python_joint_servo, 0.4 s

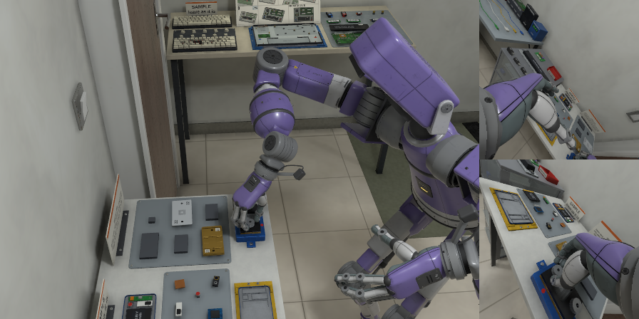R joints 148 57 -120 127 -122 61 -104, 509 -172 54, 0 0 -100, 100 8 0, 26, tips 15 26 124, 24 67 125, 6 68 125, -10 40 66. L joints 91 50 -3 104 84 -88 88, 547 233 342, 18 -93 -31, -91 -28 31, 96, tips 15 12 123, 21 -106 124, 4 -106 125, -13 -107 122. Torso joints 313. Base. Camera 1032 613 1029, -41 -66 -63, -84 53 -1
right.servo_j([2.580, 0.987, -2.086, 2.217, -2.138, 1.071, -1.810])
right.gripper.move(0.026)
right.move_thumb(0.015, 0.026, 0.124)
right.move_index(0.024, 0.067, 0.125)
right.move_middle(0.006, 0.068, 0.125)
right.move_ring(-0.010, 0.040, 0.066)
left.servo_j([1.592, 0.868, -0.045, 1.822, 1.471, -1.540, 1.539])
left.gripper.move(0.096)
left.move_thumb(0.015, 0.012, 0.123)
left.move_index(0.021, -0.106, 0.124)
left.move_middle(0.004, -0.106, 0.125)
left.move_ring(-0.013, -0.107, 0.122)
torso.move(0.313)
base.move(0.000, 0.000, 0.000)

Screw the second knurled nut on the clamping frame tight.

right.servo_j([2.578, 0.988, -2.085, 2.215, -2.136, 1.072, -1.805])
right.gripper.move(0.020)
right.move_thumb(0.015, 0.031, 0.124)
right.move_index(0.024, 0.062, 0.125)
right.move_middle(0.006, 0.063, 0.125)
right.move_ring(-0.010, 0.040, 0.065)
